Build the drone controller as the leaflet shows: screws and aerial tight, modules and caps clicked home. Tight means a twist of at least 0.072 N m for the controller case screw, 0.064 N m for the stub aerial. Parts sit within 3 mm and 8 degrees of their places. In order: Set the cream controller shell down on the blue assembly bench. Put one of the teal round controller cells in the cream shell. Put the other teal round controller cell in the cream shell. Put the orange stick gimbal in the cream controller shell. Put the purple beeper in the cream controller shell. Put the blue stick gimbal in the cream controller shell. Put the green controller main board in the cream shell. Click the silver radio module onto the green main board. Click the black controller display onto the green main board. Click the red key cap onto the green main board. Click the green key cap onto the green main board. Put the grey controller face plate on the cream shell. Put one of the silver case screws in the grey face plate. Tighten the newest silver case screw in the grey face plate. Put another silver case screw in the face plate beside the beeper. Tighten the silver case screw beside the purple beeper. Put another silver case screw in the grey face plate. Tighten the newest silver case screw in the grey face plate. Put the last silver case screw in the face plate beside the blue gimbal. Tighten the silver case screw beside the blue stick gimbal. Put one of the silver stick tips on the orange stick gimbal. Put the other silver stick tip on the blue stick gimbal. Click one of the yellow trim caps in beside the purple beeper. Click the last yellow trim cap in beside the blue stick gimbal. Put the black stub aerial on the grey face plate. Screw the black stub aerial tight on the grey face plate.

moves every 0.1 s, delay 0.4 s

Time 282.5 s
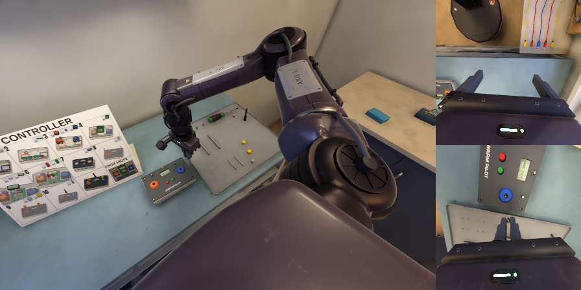C551 R468645346499600501415499553007e535544349 L398608230500600500415500447110e394526158 E454552

R501503499
hold
hold
hold
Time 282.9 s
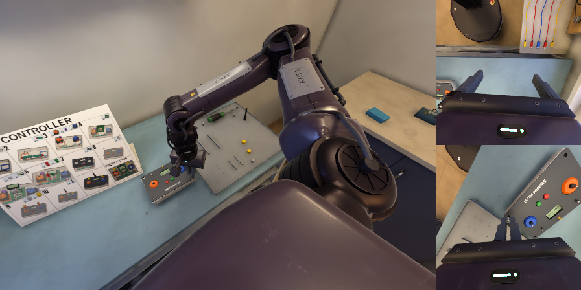C551 R472648331499600500401499516007e536544349 L398607231500600500415500447110e394526159 E454552

hold
hold
R500500501
hold
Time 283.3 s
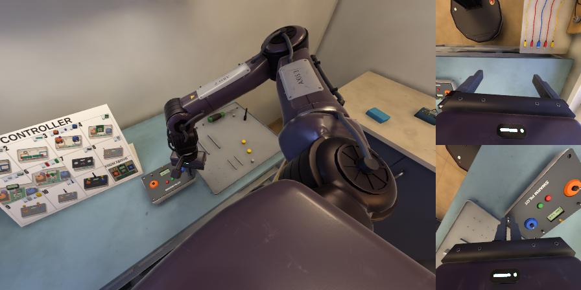C551 R472648331499600500401499516007e536544349 L398607230500600500415500447110e394526158 E454552

hold
hold
hold
hold
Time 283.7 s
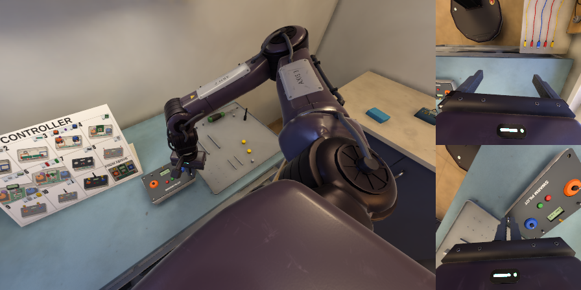C551 R472648331499600500401499516007e535544349 L398607231500600500415500447110e394526158 E454552

hold
hold
hold
hold
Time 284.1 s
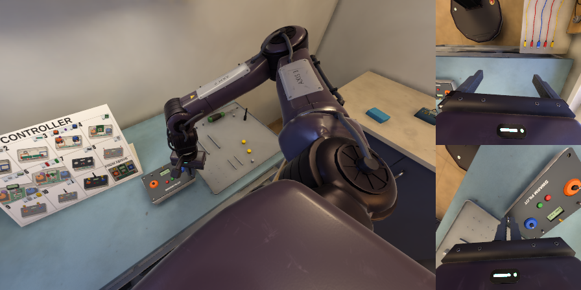C551 R472649331499600500401499516007e535544349 L398607230500600500415500447110e394526158 E454552

R500502500500501499500
R500505500500502499500
R500506499500502500500
R500506499
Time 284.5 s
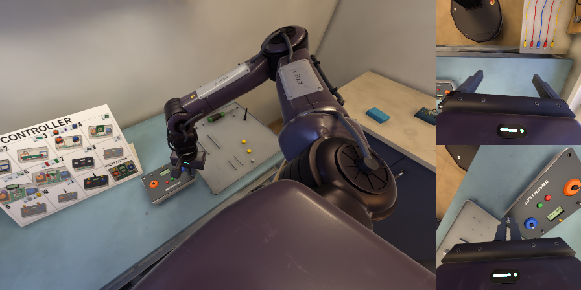C551 R472649331499600500401499516007e535544349 L398607231500600500415500447110e394526158 E454552

R501503500
hold
hold
hold
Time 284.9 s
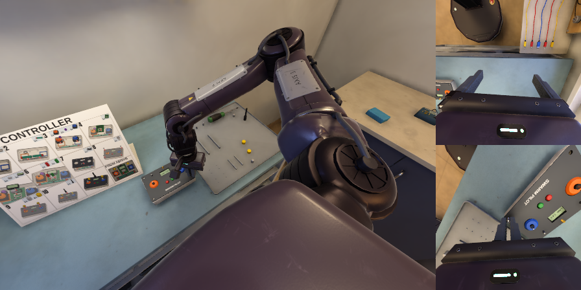C551 R472650331500600500402500518007e534545349 L398607231500600500415500447110e394526158 E454552

hold
hold
R502501500500500500500
hold
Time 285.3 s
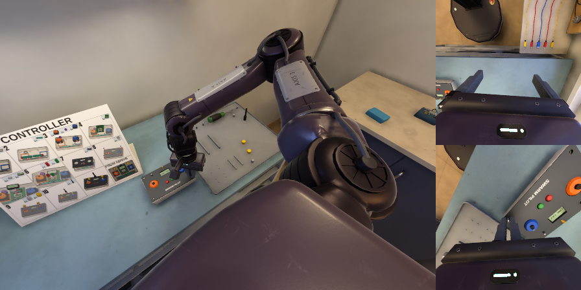C551 R471651332500600500402500518007e534545349 L398607231500600500415500447110e394526158 E454552

hold
R502499500
R502498500
hold
